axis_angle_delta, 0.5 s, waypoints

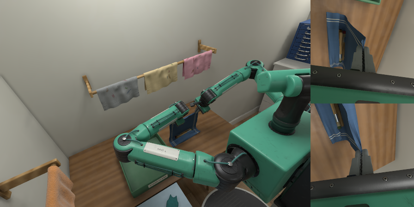R 550 -36 982, 47 0 -88, 88 -1 47, 2. L 552 167 987, 48 -1 -88, 88 -2 48, 2. Base. Camera -103 559 1730, 74 -32 -60, -48 -87 -13

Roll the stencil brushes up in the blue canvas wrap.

right position: -2.4 0.1 -0.6; rotation: -0.04 0.98 -0.19 2.0; gripper: 0.3
left position: -2.6 0.1 -0.6; rotation: -0.03 1.00 0.02 2.1; gripper: 0.3
base: 0.0 0.0 0.0
